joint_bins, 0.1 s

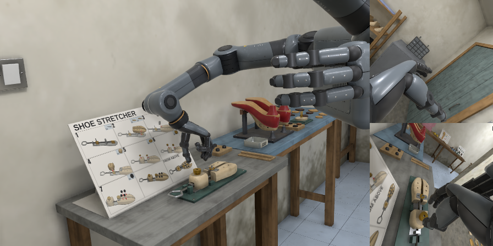R joints 77 48 -89 73 -76 105 17, 488 -176 113, 1 0 -100, -92 -38 0, 38, tips 17 20 124, 26 74 124, 6 74 125, -13 40 67. L joints 131 20 108 144 -45 -112 -36, 375 425 430, 88 -48 -5, -48 -88 1, 96, tips 17 13 122, 29 -106 123, 6 -107 125, -18 -107 121. Torso joints 693. Base. Camera 532 894 465, -1 -98 -22, -100 3 -6

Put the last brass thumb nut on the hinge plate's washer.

130 134 126 140 119 129 117 100 128 128 128 128 128 128 128 128 128 128 128 128 128 128 128 128 128 128 128 255 128 128 128 128 128 128 128 128 128 128 128 128 128 128 128 128
